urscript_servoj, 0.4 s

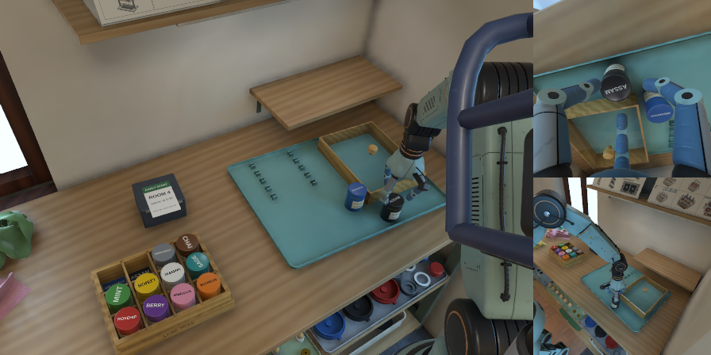R joints 44 37 99 7 40 -82, 372 -357 107, 1 1 -100, 84 55 1, 65, tips 0 -41 146, 35 20 146, -35 20 146. Torso joints 311. Base. Camera 15 490 974, 50 -50 -71, -66 -75 5
servoj([0.7602, 0.6461, 1.7337, 0.1158, 0.7010, -1.4249])
rq_move(138)
set_thumb([0.000, -0.041, 0.146])
set_index([0.035, 0.020, 0.146])
set_middle([-0.035, 0.020, 0.146])
set_torso([0.311])
set_base([0.000, 0.000, 0.0000])

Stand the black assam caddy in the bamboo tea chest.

servoj([0.7704, 0.6757, 1.7266, 0.1066, 0.6746, -1.4292])
rq_move(137)
set_index([0.036, 0.021, 0.146])
set_middle([-0.035, 0.021, 0.146])
